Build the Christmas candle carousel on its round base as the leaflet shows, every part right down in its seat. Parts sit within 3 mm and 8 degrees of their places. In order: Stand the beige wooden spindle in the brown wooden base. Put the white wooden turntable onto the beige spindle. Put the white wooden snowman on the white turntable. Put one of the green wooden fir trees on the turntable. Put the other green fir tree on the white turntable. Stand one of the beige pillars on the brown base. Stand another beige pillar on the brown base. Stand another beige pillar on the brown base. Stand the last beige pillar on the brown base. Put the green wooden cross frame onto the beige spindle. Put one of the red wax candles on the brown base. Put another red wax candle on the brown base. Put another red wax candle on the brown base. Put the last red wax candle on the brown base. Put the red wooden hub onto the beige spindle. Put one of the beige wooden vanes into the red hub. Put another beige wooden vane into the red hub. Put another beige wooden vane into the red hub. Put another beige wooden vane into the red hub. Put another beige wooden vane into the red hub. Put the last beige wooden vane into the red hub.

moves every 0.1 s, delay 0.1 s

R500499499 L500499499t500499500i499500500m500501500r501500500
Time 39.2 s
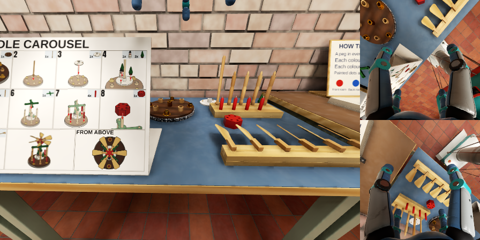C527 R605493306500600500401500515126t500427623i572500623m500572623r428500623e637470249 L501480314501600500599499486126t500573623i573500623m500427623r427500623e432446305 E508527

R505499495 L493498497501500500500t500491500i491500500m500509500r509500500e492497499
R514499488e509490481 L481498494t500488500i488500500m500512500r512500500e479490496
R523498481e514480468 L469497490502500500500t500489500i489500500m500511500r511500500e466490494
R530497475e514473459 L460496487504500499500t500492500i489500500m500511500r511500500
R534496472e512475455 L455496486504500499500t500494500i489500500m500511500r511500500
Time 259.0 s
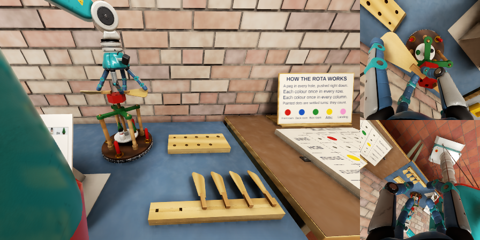C528 R592478212480591537404489475040t500474623i527500623m500527623r473500623e598446123 L445529367502600503501503400008t500511623i588500615m500489624r410500614e393447323 E546528

Lt500503500i499500501m500497500
Lt500504500m500496500
Lt500506500i503500497m500493500r494500495
Lt500504500i506500495
Li507500495m500497499r495500496
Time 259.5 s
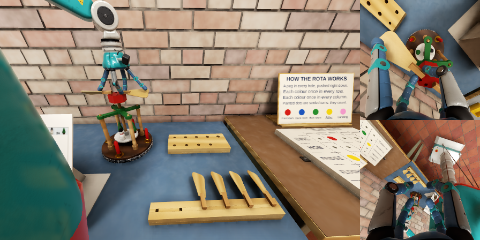C528 R592478212480591537404489475040t500474623i527500623m500527623r473500623e598446123 L445528367502600503501503400018t500516623i587500616m500485624r413500616e393447323 E546528

Li506500495r495500496
Lr496500497
Li505500496
Lr493500494
Lr497500497
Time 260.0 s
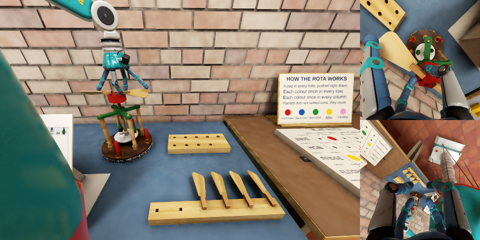C528 R592478212480591537404489475040t500474623i527500623m500527623r473500623e598446123 L445528367502600503501503400023t500518623i593500611m500482623r409500613e393447323 E546528

Lr497500497
Lr498500498
hold
L499498500
L500491499
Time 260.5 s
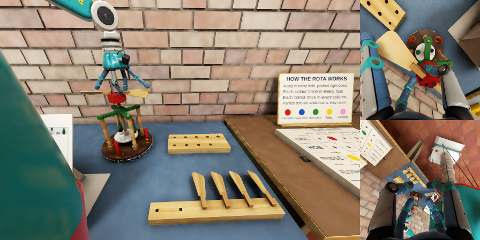C528 R592478212480591537404489475040t500474623i527500623m500527623r473500623e598446123 L445528367502600503501503400023t500518623i596500609m500482623r404500609e393447323 E546528

L503485497
L512488488500500501500
L521495480
L530502472
L536506468500499500500
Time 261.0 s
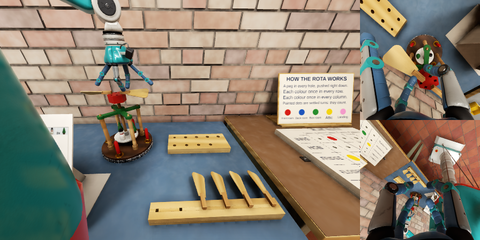C528 R592478212480591537404489475040t500474623i527500623m500527623r473500623e598446123 L452525361501600503501503400023t500518623i596500609m500482623r404500609e393447323 E546528

L537511467500493500500
L536515467500486500500
L535520469499480500500e525522526
L534523471499477500500e529524526
L533526472499475501500e534528526
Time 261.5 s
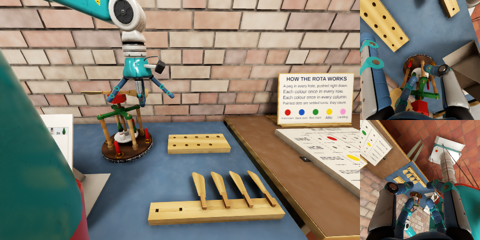C528 R592478212480591537404489475040t500474623i527500623m500527623r473500623e598446123 L472534343500600502524502403023t500518623i596500609m500482623r404500609e402456335 E546528

L531529472498473501500
L531530473498471500500
L530531472499470500500
L529531471499469501500
L528529471499469501500
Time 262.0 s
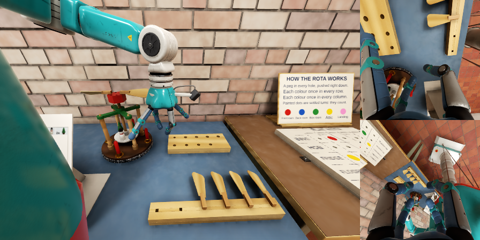C528 R592478212480591537404489475040t500474623i527500623m500527623r473500623e598446123 L490551328498600499570501429023t500518623i596500609m500482623r404500609e422474346 E546528

L528528470499470500500
L528527468499471500500
L527526466499472501500
L527526465499474500500
L527526466499477500500e534534487
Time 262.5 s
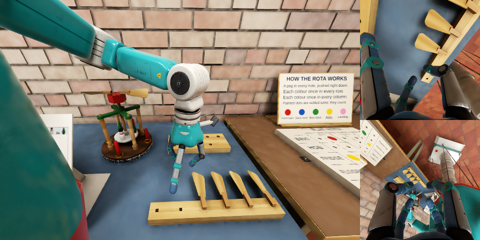C528 R592478212480591537404489475040t500474623i527500623m500527623r473500623e598446123 L505567310498600496597501476023t500518623i596500609m500482623r404500609e443496347 E546528

L525526468499479500500e531531485
L518525475500485500500
L510522484500492500500
L505512493
L501504497500499499500
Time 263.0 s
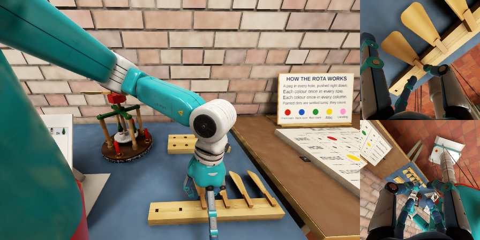C528 R592478212480591537404489475040t500474623i527500623m500527623r473500623e597446123 L515581297499600494600501504023t500518623i596500609m500482623r404500609e457512339 E546528

hold
L499499500
hold
hold
hold
L500508500499500500500
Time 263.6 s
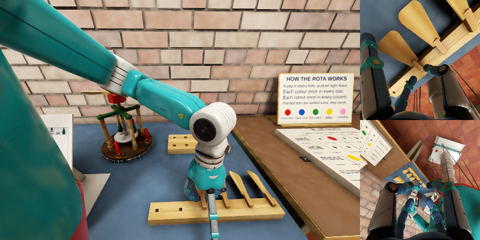C528 R592478212480591537404489475040t500474623i527500623m500527623r473500623e598446123 L516581297500600494600501504023t500518623i596500609m500482623r404500609e457513339 E546528

L501516500498501500500t500495500m500504500
L501511500t500494500m500505500
Lt500494500m500505500
L500499499t500494500m500505500
Lt500494500m500505500
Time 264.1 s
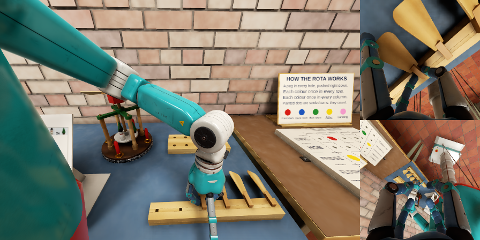C528 R592478212480591537404489475040t500474623i527500623m500527623r473500623e598446123 L516586297500600492600501503013t500512624i596500609m500486623r404500609e457515338 E546528

Lt500499500m500505500
Lt500497499m500502499
Lt500494496i498500501m500506496r502500502
Li497500503r505500504
Lt500493497i495500504m500507497
